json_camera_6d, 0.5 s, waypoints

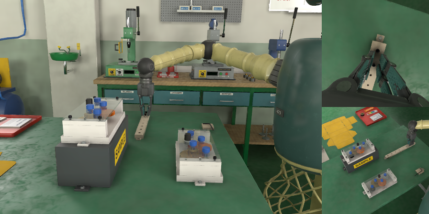R -77 22 1460, -1 97 25, 100 3 -8, 18. Base. Camera 1271, 2 -97 -25
{"arm": {"position": [-0.077, 0.022, 1.460], "rotation": [0.085, -0.247, 0.965, 0.996, 0.030, -0.080], "gripper": 0.018}, "base": [0.000, 0.000, 0.000]}

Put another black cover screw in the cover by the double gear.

{"arm": {"position": [-0.077, 0.006, 1.454], "rotation": [0.083, -0.247, 0.965, 0.997, 0.030, -0.078], "gripper": 0.000}, "base": [0.001, 0.000, 0.000]}
